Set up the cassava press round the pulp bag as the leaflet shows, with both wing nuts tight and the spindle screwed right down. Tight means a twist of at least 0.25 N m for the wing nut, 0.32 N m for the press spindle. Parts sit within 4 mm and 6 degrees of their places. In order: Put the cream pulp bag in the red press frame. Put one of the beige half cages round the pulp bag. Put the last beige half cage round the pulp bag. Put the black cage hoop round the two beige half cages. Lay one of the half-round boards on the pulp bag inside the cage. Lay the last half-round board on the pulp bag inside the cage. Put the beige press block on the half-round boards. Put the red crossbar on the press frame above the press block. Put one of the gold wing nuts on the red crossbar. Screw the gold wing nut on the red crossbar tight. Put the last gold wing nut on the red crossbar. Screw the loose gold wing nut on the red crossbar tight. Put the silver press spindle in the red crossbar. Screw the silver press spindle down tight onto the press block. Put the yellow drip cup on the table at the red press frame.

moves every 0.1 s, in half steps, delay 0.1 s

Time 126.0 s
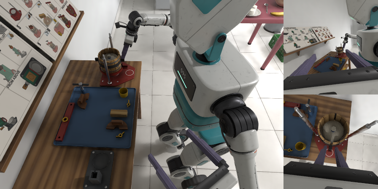C551 R467689486465594501505501600034e552652520 L519625308445507583584503555128e591683272

hold
hold
R495482490500500500540
R488464473500500500540
R477462442500500500540
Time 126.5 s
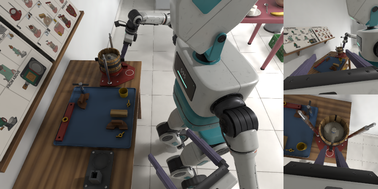C551 R466686484465594501505501600034e550651521 L519625308445507583584503555128e591683272

R469470416500500500540
R471488396500500500531
R477506385
R480526384
R477540385
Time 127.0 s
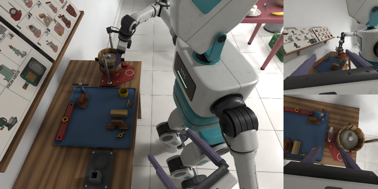C551 R459683459465594502506500600082e528630520 L519625308445507583584503555128e591683272

R467548390498500499500
R454548396
R439544406e403464411
R423540415e416476409
R408536427
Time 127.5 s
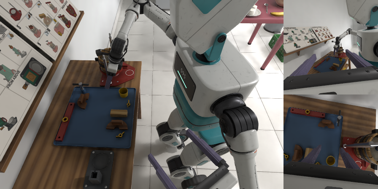C551 R447695431466594503506499600082e498613500 L519625308445507583584503555128e591683272

R397534441
R389536465
R388540488499498502500
R396542510
R411538521
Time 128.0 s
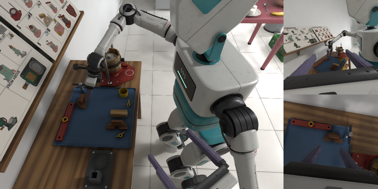C551 R419705420467594502505499600082e482617479 L519625308445507583584503555128e591683272

R434530522
R456520517
R477510511e497504495
hold
R497498503
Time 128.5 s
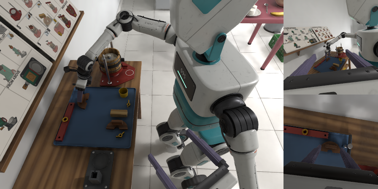C551 R406711424466594502505500600082e479623473 L519625308445507583584503555128e591683272

hold
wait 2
R496518501
R489538501
R489544501
R491534501
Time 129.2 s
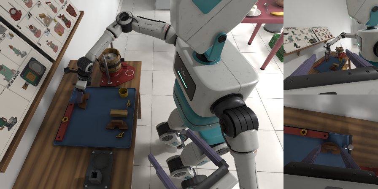C551 R405715424466594502505500600082e478625472 L519625308445507583584503555128e591683272

R496518501
R498506499
hold
hold
R500500500500500500460
R499500502500500500460
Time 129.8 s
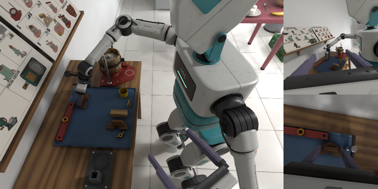C551 R404720424466594502505500600082e477628471 L519625308445507583584503555128e591683272

R499500502500500500460
R500500500500500500460
R500500500500500500490
R500500500500500500490
R500496500500500500490
R503478499
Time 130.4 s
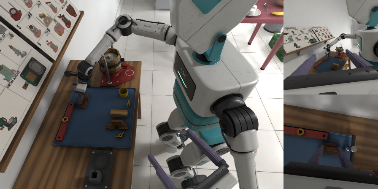C551 R404720424466594502505500600059e477628471 L519625308445507583584503555128e591683272

R505458497
R521438494
R542430487
R570432479e520448528
R589442475
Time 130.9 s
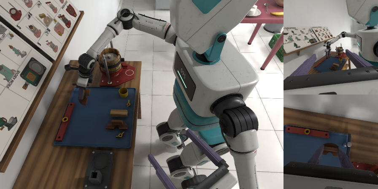C551 R411706422465594502505500600059e480621475 L519625308445507583584503555128e591683272

R583444485501494498500
R566440503501484498500
R547428528501472498500
R530418550501460498500
R519410563499452497500
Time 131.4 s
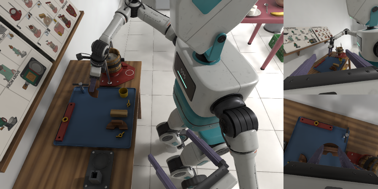C551 R429688423465594497489500599059e488611487 L519625308445507583584503555128e591683272

R517408569501450498500
R517408569501450498500
R517408569501450498500e551502544
R517412571500448500500e547502537
R519422576500444500500
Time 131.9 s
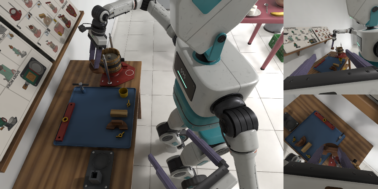C551 R433663442471594481445500584059e505612505 L519625308445507583584503555128e591683272

R524448586501438498500
R525474595501432498500
R526496599500430500500
R525512595500432500500
R521540577502446501500
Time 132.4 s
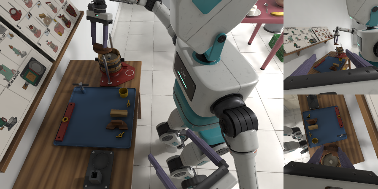C551 R440654466487594467407500537059e514617513 L519625308445507583584503555128e591684272

R516568558502460501500
R511584542503472499500
R508582528501480498500
R505564516500488500500
R503542509
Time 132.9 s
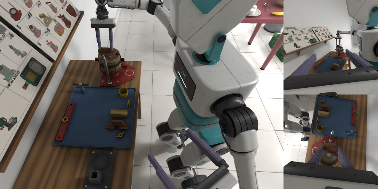C551 R444673479498594465400500507059e518624515 L519625308445507583584503555128e591684272

R501522504500498500500
hold
hold
hold
hold
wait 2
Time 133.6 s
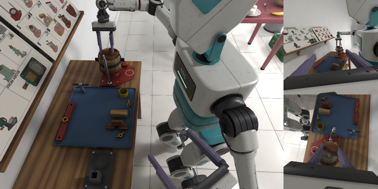C551 R444677479498594465400500505059e518625516 L519625308445507583584503555128e591683272

R501504498502500501500
R499512497
R499524497
R501534498
R500536500
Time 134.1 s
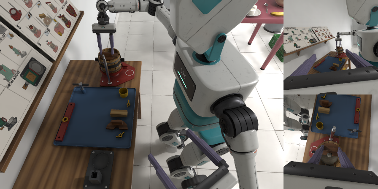C551 R444681479498594466400500505059e518626516 L519625308445507583584503555128e591683272

R500532500
R500522500
R500514500
R500506500
hold
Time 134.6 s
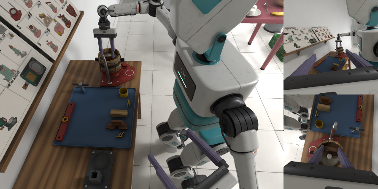C551 R444687479498594466400500505059e519627516 L519625308445507583584503555128e591683272

hold
R500502500500500500514
R500502500500500500507
hold
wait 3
R500488500
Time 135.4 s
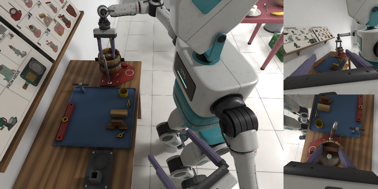C551 R444687479498594466400500505066e519627516 L519625308445507583584503555128e591684272

R500466500e501488498
R501442492500504500500e503482499
R506422477500510500500
R511416453498520499500
R516418427497532501500
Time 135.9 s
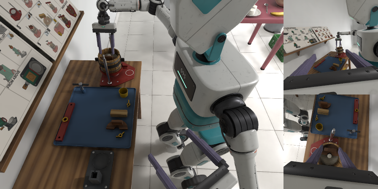C551 R445676477497594466400500509066e519625516 L519625308445507583584503555128e591683272

R520434408497542501500
R522456396496548501500
R523484392494550500500
R523512392494548500500
R524538396494546500500
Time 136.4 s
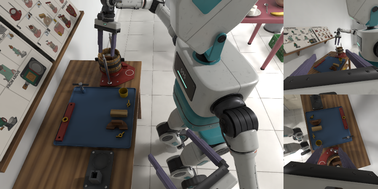C551 R450661452482593468411499547066e519622516 L519625308445507583584503555128e591683272

R522558402495546503500e475484485
R520568408495544503500e464474475
R520570408495542503500
R521574410495542503500
R521574410497542503500
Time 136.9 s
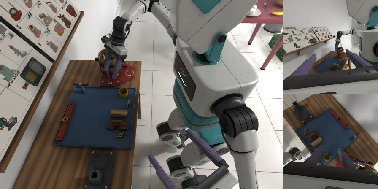C551 R456676425468592476439499579066e509616509 L519625308445507583584503555128e591683272

R521574410497542503500
R523574411497542503500
R523572411497542503500e408500358
R523572411497542503500e421514343
R521568416499538504500
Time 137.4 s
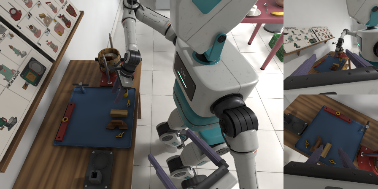C551 R461695401458590490474499597066e484611479 L519625308445507583584503555128e591683272

R521560425499534504500
R518546441497528503500
R512532458497520501500
R506520477499512502500
hold
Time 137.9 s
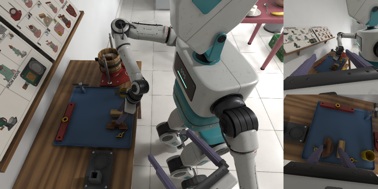C551 R466710383454589502504500600066e474621447 L519625308445507583584503555128e591683272

R501502498498500499500
hold
hold
hold
R494520500500500500472
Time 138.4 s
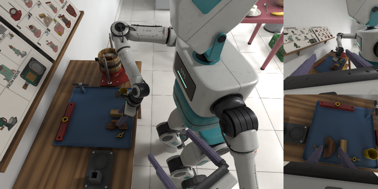C551 R466711382454589502506500600066e474622445 L519625308445507583584503555128e591683272

R487538500
R487540500e499518491
R489532501
R494520500
hold
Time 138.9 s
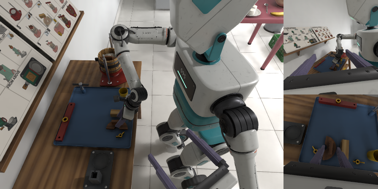C551 R464719382454589503506500600040e473626444 L519625308445507583584503555128e591683272

R500500500
hold
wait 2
R500500500500500500462
hold
hold
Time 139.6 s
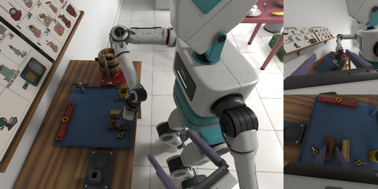C551 R464720382454589502506500600034e473627444 L519625308445507583584503555128e591683272

hold
hold
hold
R500488500
R499468502
R497442514
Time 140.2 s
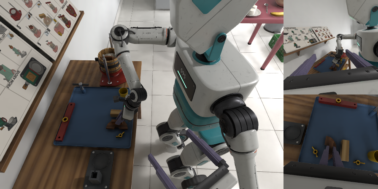C551 R464718382454589502506500600015e473626444 L519625308445507583584503555128e591683272

R493420534
R489414558
R486418580e525446595
R485422590e537448611
R486422594e548462611
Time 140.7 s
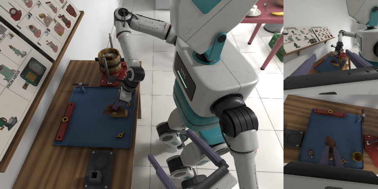C551 R461697396454589502505501600015e477614461 L519625308445507583584503555128e591683272

R485424596e558472612
R483424596
R484424594
R484424594
R483424596
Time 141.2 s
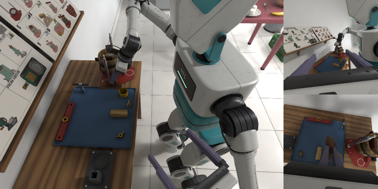C551 R457676422454589502505501600015e494608492 L519625308445507583584503555128e591684272

R483422596
R482426597
R482430599
R482446606
R481468614
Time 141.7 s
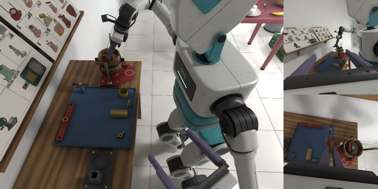C551 R453656448454589501505501600015e513615512 L519625308445507583584503555128e591684272

R479494620502500501500
R480516618
R480540609
R481560601
R485572590e554552509
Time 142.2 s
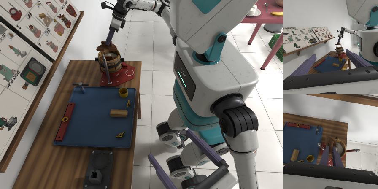C551 R448659479454589502505501600015e530630520 L519625308445507583584503555128e591683272

R487572576e546546507
R491562554e535534503
R495548534
R498528518
R500512506
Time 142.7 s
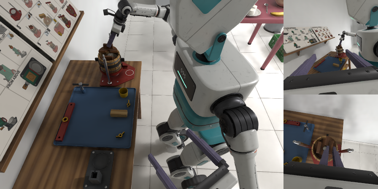C551 R446676495454589502505500600015e541640522 L519625308445507583584503555128e591683272

hold
hold
hold
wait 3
R502504501
R503510503
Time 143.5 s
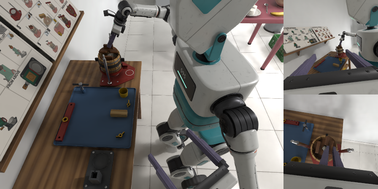C551 R446677495454589502505500600015e542641522 L519625308445507583584503555128e591683272

R501522503
R500534500
R500538500
R502532501
R502522501
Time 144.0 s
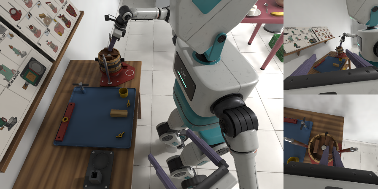C551 R446684496454589502505500600015e544642522 L519625308445507583584503555128e591683272

R501514498
hold
R500502500
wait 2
R500502500500500500515
R500502500500500500510
hold
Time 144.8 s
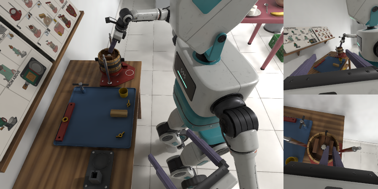C551 R446687495454589502505500600015e545642522 L519625308445507583584503555128e591683272

hold
R500486500
R500464500
R498454499
R498456499e487496500
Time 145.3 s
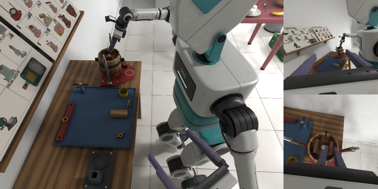C551 R446683495454589502505500600025e545642522 L519625308445507583584503555128e591683272

R500468500e488502498
R500486500
hold
hold
hold
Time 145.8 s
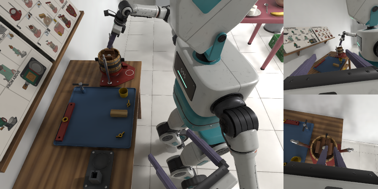C551 R446677495454589502505500600025e542641522 L519625308445507583584503555128e591683272

R500478500500500500540
R501454498500500500540
R501434492500496500540
R503426480500490500540
R508444452501478498540
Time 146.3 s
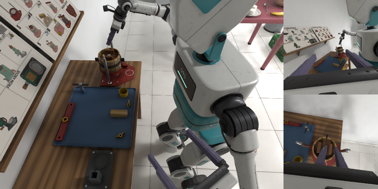C551 R446668495453589502504500600042e540639522 L519625308445507583584503555128e591683272

R513470422501464498540
R516488396501452498540
R519496380500444500530
R521500372498440499500
R523502373498440499500
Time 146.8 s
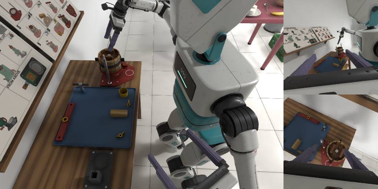C551 R450659472457589486468499595116e533633521 L519625308445507583584503555128e591683272

R523506375501440498500
R523516379500442500500
R521542393498450499500e465474484
R517570411498458499500
R516586421498462499500
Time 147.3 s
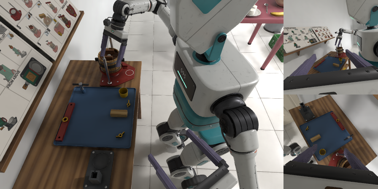C551 R456664439471590467424499565116e522624517 L519625308445507583584503555128e591683272

R516596425498464499500
R516600427498464499500
R516600427500464500500e441494463
R514600427500464500500e434496457
R515598429497466501500e433504448
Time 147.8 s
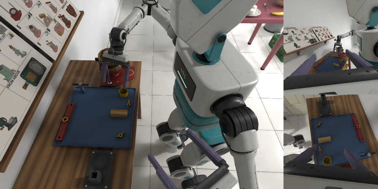C551 R460689418485590459406500535116e509622510 L519625308445507583584503555128e591683272

R514592437497470501500
R511578447499472502500
R507558460499480502500
R504540474500488500500
R503520486500494500500
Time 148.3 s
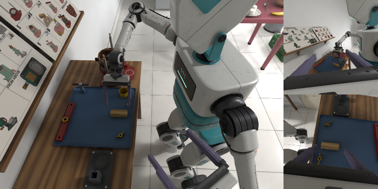C551 R463711402496590456400500509116e493624497 L519625308445507583584503555128e591683272

hold
hold
hold
hold
R501514498
R501528492
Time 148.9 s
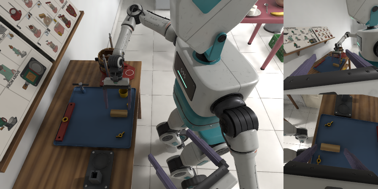C551 R463714400497590456400500506116e491625495 L519625308445507583584503555128e591683272

R499538489
R499542489
R501536492e487508483
R501526492
R499514496
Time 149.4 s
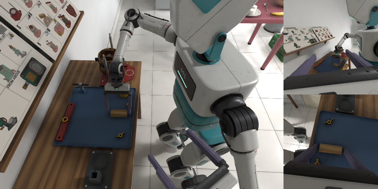C551 R463723398498590456400500506116e488629491 L519625308445507583584503555128e591683272

hold
hold
R500498500500498500460
R500500500500498500460
R500500500500500500460
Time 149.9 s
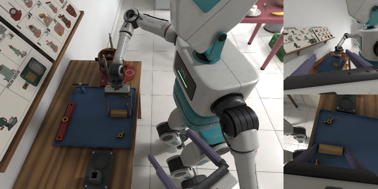C551 R463725397498590456400500505116e487629490 L519625308445507583584503555128e591683272

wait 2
R500500500500500500460
R500500500500500500490
R500500500500500500490
R500496500500500500490
R499478502
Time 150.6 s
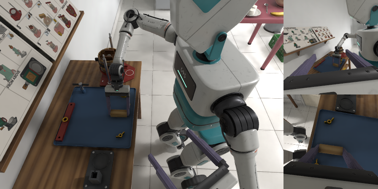C551 R463725397498590456400500505095e487629490 L519625308445507583584503555128e591683272

R498454506500504500500
R494434525500514500500
R494424551502526501500
R492426580503540499500
R494434599505552497500
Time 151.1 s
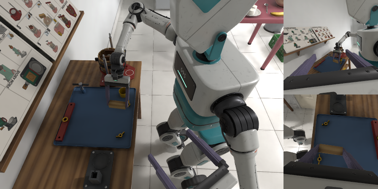C551 R462709405491590457402499520095e494624498 L519625308445507583584503555128e591683272

R502440608506556496500
R508440610508556496500
R511440613508556494500
R513440614509558492500
R511440613507558492500
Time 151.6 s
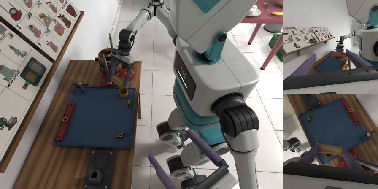C551 R464692435475592471425500567095e519627516 L519625308445507583584503555128e591683272

R503442613506556494500e561534520
R489446614504556495500e547534509
R476452616503558499500e534530505
R454464613501558503500e522520505
R437478608499554508500
